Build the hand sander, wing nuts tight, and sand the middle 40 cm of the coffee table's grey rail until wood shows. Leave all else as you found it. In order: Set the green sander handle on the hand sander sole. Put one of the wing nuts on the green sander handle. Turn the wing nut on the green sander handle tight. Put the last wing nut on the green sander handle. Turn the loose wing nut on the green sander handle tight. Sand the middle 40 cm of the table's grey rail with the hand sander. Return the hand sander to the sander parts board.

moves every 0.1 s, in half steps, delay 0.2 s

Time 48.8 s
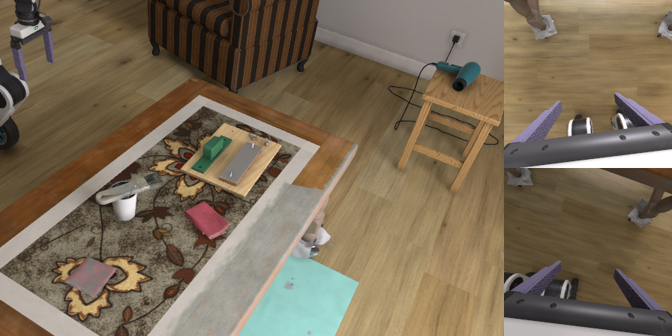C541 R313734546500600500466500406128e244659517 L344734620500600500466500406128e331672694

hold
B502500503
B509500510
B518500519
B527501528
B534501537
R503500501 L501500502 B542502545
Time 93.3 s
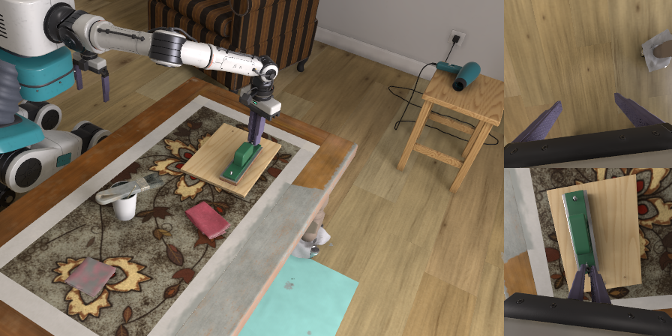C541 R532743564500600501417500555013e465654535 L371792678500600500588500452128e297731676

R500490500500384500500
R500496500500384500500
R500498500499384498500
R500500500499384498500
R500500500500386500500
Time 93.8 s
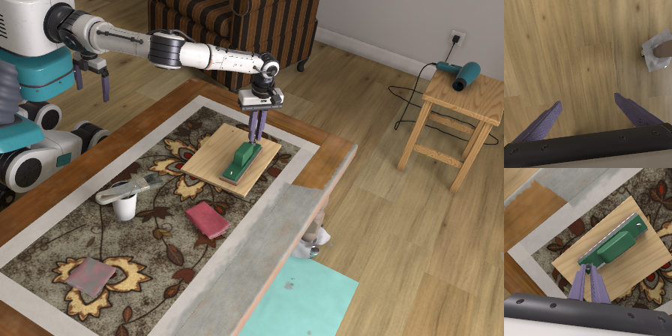C541 R532740564500600501413500450013e465655534 L371792678500600500588500452128e297731676

R500502500500386500500
R500500500500384500500
R500500500500384500500
R500500500499384498500
R500500500499384498500
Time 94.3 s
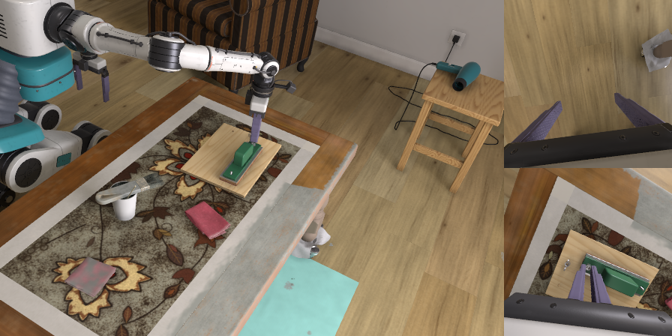C541 R532740564500600501506501400013e465656534 L371792678500600500588500452128e297731676

R500500500500384500500
R500504500500386500500
R499508498499402498500
R500512500500482500500
R500514500500570500500
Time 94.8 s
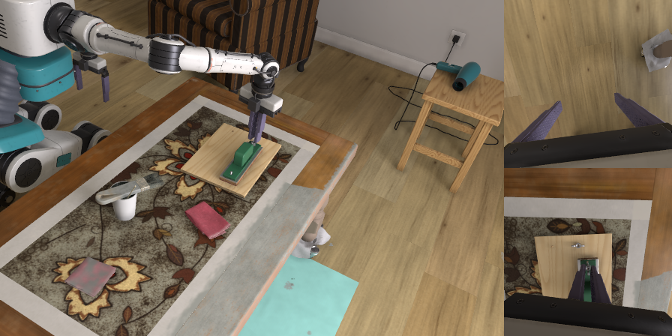C541 R531741564500600501590500457013e465657533 L371792678500600500588500452128e297731676

R500510500500610500500
R500502500500616500500
R500500500501616502500
R500500500501616502500
R500500500500616500500
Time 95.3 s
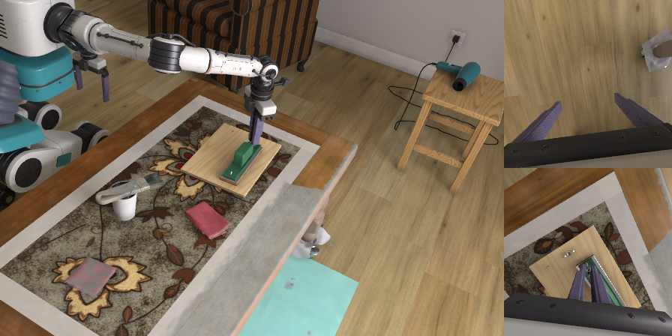C541 R532743564500600501521501402013e465657534 L371792678500600500588500452128e297731676

R500500500500616500500
R500500500501616502500
R500500500501616502500
R500500500500614500500
R500500500500614500500
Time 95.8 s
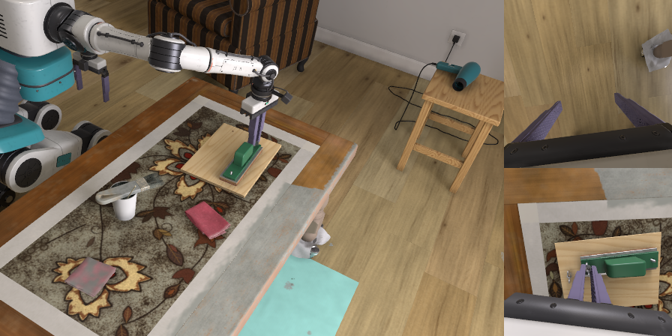C541 R531743564500600501421500438013e465656534 L371792678500600500588500452128e297731676

R500500500500616500500
R500500500500600500500e500488504
R500494500500518500500
R500488500500430500500
R501486502500390500500
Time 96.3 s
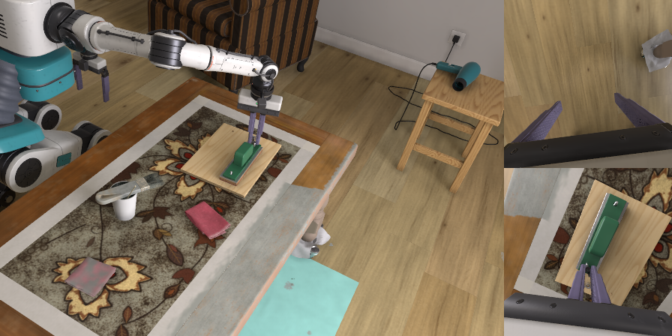C541 R531743564500600500401500512013e465654535 L371792678500600500588500452128e297731676

R500490500500384500500
R500496500500384500500
R500498500500384500500
R500500500500384500500
R500500500500386500500
